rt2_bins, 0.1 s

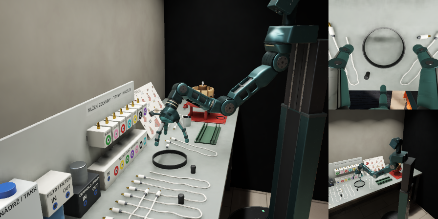R 651 60 122, 0 0 -100, -85 -52 0, 148, tips 0 -84 153, 73 42 152, -73 42 152. Base. Camera 926 1255 637, -20 -94 -29, -98 21 -1

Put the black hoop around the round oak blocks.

0 128 128 121 128 128 128 0 128 128 128 128 128 128 128 128 128 128 128 128
